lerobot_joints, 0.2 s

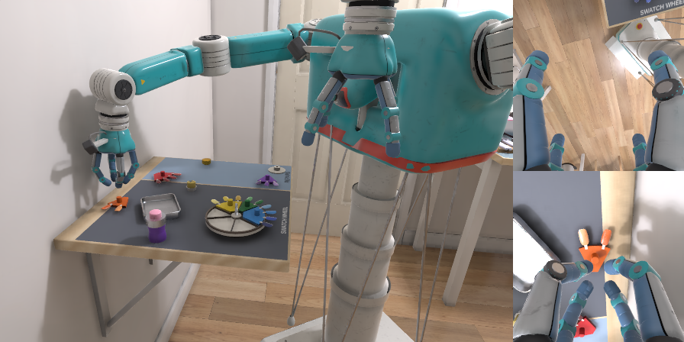R joints 81 25 -80 41 -93 76 -68, 629 -185 65, 8 -4 -100, 18 -98 5, 22, tips 0 -18 123, 18 0 123, 0 18 123, -18 0 123. L joints 79 71 -51 132 -72 99 -10, 323 238 264, -1 -1 -100, 0 -100 1, 126, tips 0 73 123, 73 0 123, 0 -73 123, -73 0 123. Torso joints 445. Base. Camera 632 583 383, -39 -84 -38, -91 41 3
{"right_j1.pos": 81.3, "right_j2.pos": 24.8, "right_j3.pos": -80.4, "right_j4.pos": 41.4, "right_j5.pos": -92.6, "right_j6.pos": 75.6, "right_j7.pos": -67.6, "right_grip.pos": 18, "right_thumb_x.pos": 0.0, "right_thumb_y.pos": -17.5, "right_thumb_z.pos": 123.3, "right_index_x.pos": 17.8, "right_index_y.pos": 0.0, "right_index_z.pos": 123.1, "right_middle_x.pos": 0.0, "right_middle_y.pos": 17.9, "right_middle_z.pos": 123.4, "right_ring_x.pos": -17.8, "right_ring_y.pos": 0.0, "right_ring_z.pos": 123.4, "left_j1.pos": 78.8, "left_j2.pos": 71.2, "left_j3.pos": -50.9, "left_j4.pos": 131.8, "left_j5.pos": -71.7, "left_j6.pos": 99.2, "left_j7.pos": -9.9, "left_grip.pos": 100, "left_thumb_x.pos": 0.0, "left_thumb_y.pos": 72.7, "left_thumb_z.pos": 123.1, "left_index_x.pos": 72.8, "left_index_y.pos": 0.0, "left_index_z.pos": 123.1, "left_middle_x.pos": 0.0, "left_middle_y.pos": -72.8, "left_middle_z.pos": 123.1, "left_ring_x.pos": -72.8, "left_ring_y.pos": 0.0, "left_ring_z.pos": 123.1, "t1.pos": 444.6, "forward.pos": 0.0, "left.pos": 0.0, "turn_left.pos": 0.0}

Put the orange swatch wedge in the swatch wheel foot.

{"right_j1.pos": 79.9, "right_j2.pos": 23.4, "right_j3.pos": -80.9, "right_j4.pos": 39.7, "right_j5.pos": -93.2, "right_j6.pos": 73.8, "right_j7.pos": -68.0, "right_grip.pos": 18, "right_thumb_x.pos": 0.0, "right_thumb_y.pos": -17.7, "right_thumb_z.pos": 123.3, "right_index_x.pos": 17.9, "right_index_y.pos": 0.0, "right_index_z.pos": 123.1, "right_middle_x.pos": 0.0, "right_middle_y.pos": 18.6, "right_middle_z.pos": 123.8, "right_ring_x.pos": -17.7, "right_ring_y.pos": 0.0, "right_ring_z.pos": 123.4, "left_j1.pos": 78.8, "left_j2.pos": 71.2, "left_j3.pos": -50.9, "left_j4.pos": 131.8, "left_j5.pos": -71.7, "left_j6.pos": 99.2, "left_j7.pos": -9.9, "left_grip.pos": 100, "left_thumb_x.pos": 0.0, "left_thumb_y.pos": 72.7, "left_thumb_z.pos": 123.1, "left_index_x.pos": 72.8, "left_index_y.pos": 0.0, "left_index_z.pos": 123.1, "left_middle_x.pos": 0.0, "left_middle_y.pos": -72.8, "left_middle_z.pos": 123.1, "left_ring_x.pos": -72.8, "left_ring_y.pos": 0.0, "left_ring_z.pos": 123.1, "t1.pos": 444.5, "forward.pos": 0.0, "left.pos": 0.0, "turn_left.pos": 0.0}
